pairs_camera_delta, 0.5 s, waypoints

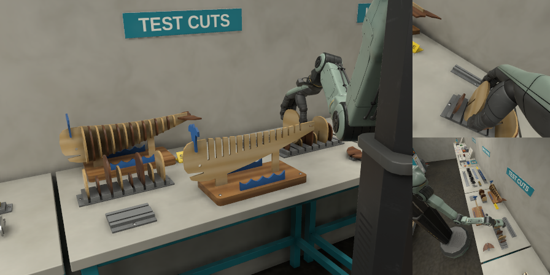R 334 -65 1367, -4 94 35, -36 -34 87, 88, tips 20 3 149, 28 118 149, 6 103 149, -16 106 145. Base. Camera 1307, -5 -95 -31

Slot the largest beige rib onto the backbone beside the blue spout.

position x=-54 y=-71 z=-65 rotation rx=-0.1 ry=-0.1 rz=+0.0 grip=-15 thumb thumb_x=+3 thumb_y=+26 thumb_z=-1 index index_x=-1 index_y=-24 index_z=+1 middle middle_x=+0 middle_y=+0 middle_z=+0 ring ring_x=+0 ring_y=+0 ring_z=+0 | base forward=+0 left=+0 turn_left=+0.0
